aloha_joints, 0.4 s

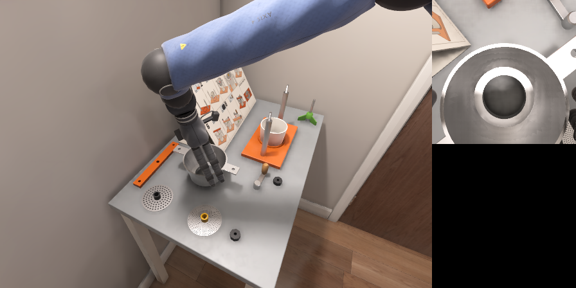R joints 112 -1 -130 71 -74 31 -10, 882 3 86, -6 -23 -97, -96 27 -1, 152, tips 0 -92 177, 15 90 178, -15 90 178. Torso joints 561. Base. Camera 453 280 618, 59 -44 -68, -60 -80 -1
[1.950, -0.018, -2.272, 1.233, -1.292, 0.547, -0.170, 1.00, 0.000, -0.092, 0.177, 0.015, 0.090, 0.178, -0.015, 0.090, 0.178, 0.561, 0.000, 0.000, 0.000]

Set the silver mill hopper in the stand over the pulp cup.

[1.947, -0.017, -2.274, 1.237, -1.283, 0.541, -0.164, 1.00, 0.000, -0.093, 0.177, 0.015, 0.090, 0.178, -0.015, 0.090, 0.178, 0.561, 0.000, 0.000, 0.000]
